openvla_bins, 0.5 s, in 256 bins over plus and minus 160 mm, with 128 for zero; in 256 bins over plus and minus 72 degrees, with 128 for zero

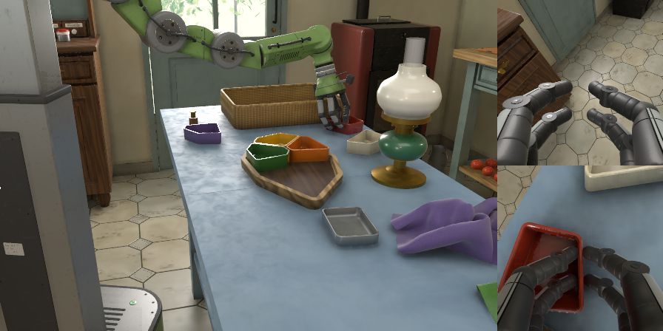R 271 -125 1402, 26 96 14, -69 28 -67, 3, tips 18 -9 147, 18 10 147, -18 11 146, -18 -12 146. L -796 -465 1786, 36 31 88, 76 46 -47, 17, tips 18 16 147, 18 -17 147, -18 -17 147, -18 16 147. Base. Camera 444, -1 -93 -38

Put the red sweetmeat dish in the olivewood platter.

128 120 125 128 128 128 0 128 141 121 128 109 118 128 109 118 128 145 119 128 128 128 128 128 128 34 128 128 128 128 128 128 128 128 128 128 128 128 128 128 128
